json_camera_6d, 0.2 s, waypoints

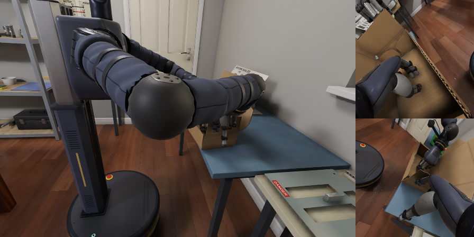R 160 64 605, -5 94 33, -13 -33 93, 96, tips 25 -6 125, 23 104 125, 6 107 125, -10 40 72, -23 38 66. L 131 57 867, -5 91 40, -20 -40 89, 22, tips 15 -28 124, 24 -66 125, 6 -66 125, -10 -40 66, -22 -39 60. Base. Camera 1182, 6 -90 -44
{"right": {"position": [0.160, 0.064, 0.605], "rotation": [-0.991, 0.000, -0.137, -0.129, -0.332, 0.935], "gripper": 0.096, "thumb": [0.025, -0.006, 0.125], "index": [0.023, 0.104, 0.125], "middle": [0.006, 0.107, 0.125], "ring": [-0.010, 0.040, 0.072], "little": [-0.023, 0.038, 0.066]}, "left": {"position": [0.131, 0.057, 0.867], "rotation": [-0.978, 0.034, -0.204, -0.200, -0.402, 0.893], "gripper": 0.022, "thumb": [0.015, -0.028, 0.124], "index": [0.024, -0.066, 0.125], "middle": [0.006, -0.066, 0.125], "ring": [-0.010, -0.040, 0.066], "little": [-0.022, -0.039, 0.060]}, "base": [0.000, 0.000, 0.000]}

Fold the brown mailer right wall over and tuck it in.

{"right": {"position": [0.162, 0.065, 0.607], "rotation": [-0.990, 0.001, -0.142, -0.134, -0.331, 0.934], "gripper": 0.096, "thumb": [0.016, -0.008, 0.124], "index": [0.024, 0.103, 0.124], "middle": [0.006, 0.101, 0.125], "ring": [-0.010, 0.040, 0.067], "little": [-0.021, 0.039, 0.062]}, "left": {"position": [0.130, 0.067, 0.873], "rotation": [-0.979, 0.029, -0.203, -0.198, -0.396, 0.897], "gripper": 0.023, "thumb": [0.011, -0.028, 0.124], "index": [0.024, -0.066, 0.125], "middle": [0.006, -0.066, 0.125], "ring": [-0.010, -0.040, 0.065], "little": [-0.021, -0.040, 0.059]}, "base": [0.000, 0.000, 0.000]}
